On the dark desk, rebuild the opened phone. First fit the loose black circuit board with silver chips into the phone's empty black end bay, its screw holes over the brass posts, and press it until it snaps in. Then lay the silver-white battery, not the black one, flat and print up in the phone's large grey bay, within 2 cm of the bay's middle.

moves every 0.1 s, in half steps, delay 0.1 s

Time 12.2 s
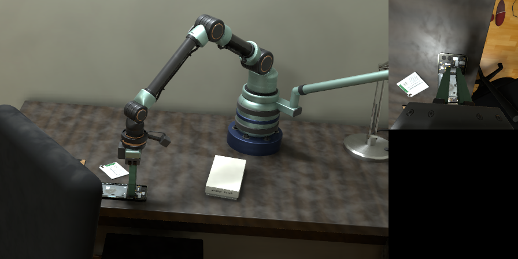C527 R478748622500600500499500400013

R500506500
hold
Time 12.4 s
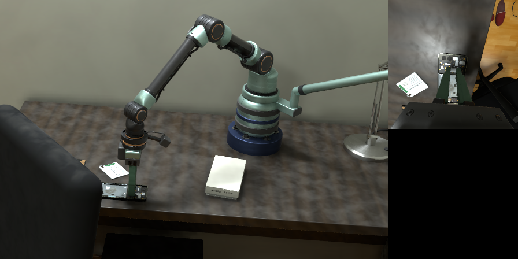C527 R478748622500600500499500400013

R500506500
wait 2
R500502500500500500510
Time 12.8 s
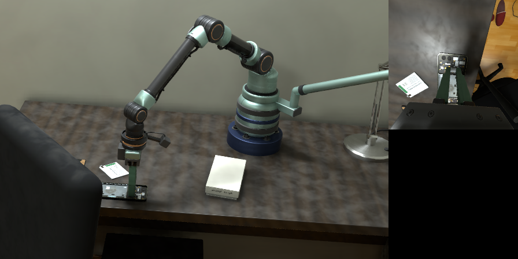C527 R478749622500600500499500400013

R500500500500500500507
hold
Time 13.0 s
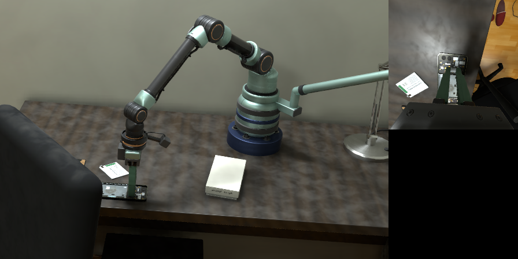C527 R478749622500600500499500400013

hold
hold
